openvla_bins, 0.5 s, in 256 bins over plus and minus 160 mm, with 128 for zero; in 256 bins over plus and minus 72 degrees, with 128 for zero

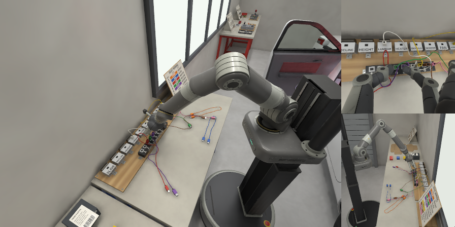R -132 97 1094, -39 38 84, 54 -64 55, 22, tips 0 -24 176, 30 124 158, 0 22 178, -30 127 155. Base. Camera 951, -1 -76 -65

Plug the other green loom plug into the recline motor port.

191 95 162 112 132 104 38 128 128 128 128 128 128 128 128 128 128 126 129 128 128 128
